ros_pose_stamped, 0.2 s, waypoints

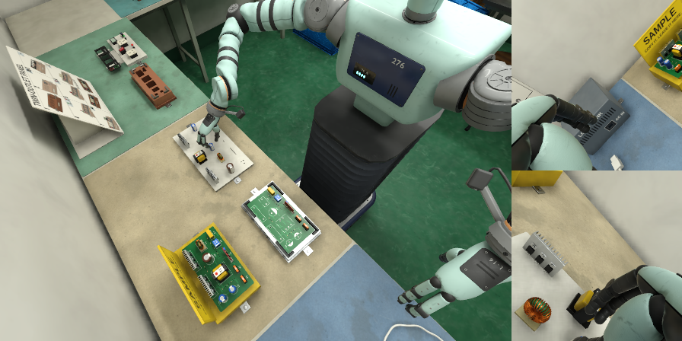R 487 -297 76, 5 1 -100, 100 0 5, 25, tips 12 21 104, 18 58 106, 4 58 105. L 441 346 346, 0 0 -100, -100 0 0, 81, tips 13 10 103, 18 -89 104, 3 -90 105. Base. Camera 645 225 767, -26 -41 -87, -78 62 -7
right_pose: {position: {x: 0.4875, y: -0.2973, z: 0.0759}, orientation: {x: 0.706, y: 0.708, z: 0.018, w: 0.015}}
right_gripper: {position: 0.0245}
right_thumb: {thumb_x: 0.0123, thumb_y: 0.0212, thumb_z: 0.1044}
right_index: {index_x: 0.0180, index_y: 0.0583, index_z: 0.1056}
right_middle: {middle_x: 0.0038, middle_y: 0.0583, middle_z: 0.1050}
left_pose: {position: {x: 0.4414, y: 0.3460, z: 0.3461}, orientation: {x: 0.707, y: -0.707, z: -0.001, w: 0.001}}
left_gripper: {position: 0.0806}
left_thumb: {thumb_x: 0.0127, thumb_y: 0.0103, thumb_z: 0.1033}
left_index: {index_x: 0.0178, index_y: -0.0890, index_z: 0.1043}
left_middle: {middle_x: 0.0035, middle_y: -0.0895, middle_z: 0.1053}
base: {forward: 0.0000, left: 0.0000, turn_left: 0.000}

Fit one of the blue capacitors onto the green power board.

right_pose: {position: {x: 0.4904, y: -0.3153, z: 0.0668}, orientation: {x: 0.704, y: 0.710, z: 0.015, w: 0.016}}
right_gripper: {position: 0.0243}
right_thumb: {thumb_x: 0.0124, thumb_y: 0.0210, thumb_z: 0.1044}
right_index: {index_x: 0.0180, index_y: 0.0584, index_z: 0.1055}
right_middle: {middle_x: 0.0038, middle_y: 0.0584, middle_z: 0.1050}
left_pose: {position: {x: 0.4415, y: 0.3460, z: 0.3460}, orientation: {x: 0.707, y: -0.707, z: -0.001, w: 0.001}}
base: {forward: 0.0000, left: 0.0001, turn_left: 0.000}
